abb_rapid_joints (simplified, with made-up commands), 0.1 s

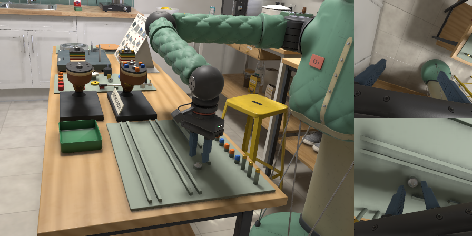R joints 91 22 -97 106 -91 83 64, 683 84 849, 0 0 -100, 35 -94 0, 35. L joints 4 110 11 114 114 -94 26, 564 563 1156, 0 0 -100, 0 -100 0, 110. Torso joints 570. Base. Camera 1142 788 1306, -44 -81 -39, -89 45 7
T_ROB_R: MoveAbsJ [90.8,21.9,-97.2,105.7,-91.4,82.7,63.7], v10, fine, tool0;
T_ROB_R: g_MoveTo 34.5;
T_ROB_L: MoveAbsJ [3.9,110.2,10.8,114.0,114.2,-94.4,26.2], v10, fine, tool0;
T_ROB_L: g_MoveTo 110.0;
Set_torso [570.4];
Set_base [0.0,0.0,0.0];

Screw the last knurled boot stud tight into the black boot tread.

T_ROB_R: MoveAbsJ [90.7,21.9,-97.3,105.7,-91.6,82.6,63.7], v10, fine, tool0;
